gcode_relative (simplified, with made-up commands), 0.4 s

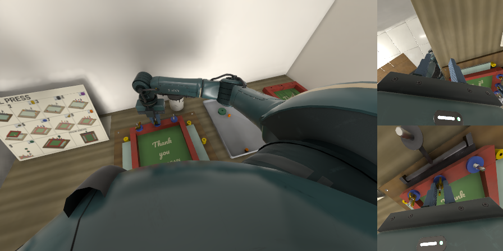R 501 -100 894, 0 -1 -100, -48 -88 0, 17. L 318 351 1037, -1 0 -100, 71 -71 -1, 45. Base. Head -31 53. Camera 92 -38 1365, 52 -31 -80, -51 -86 0

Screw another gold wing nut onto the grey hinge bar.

T1 G91 G1 X0.3 Y1.1 Z-0.2 A0.4 B0.0 C-47.8 S0.0
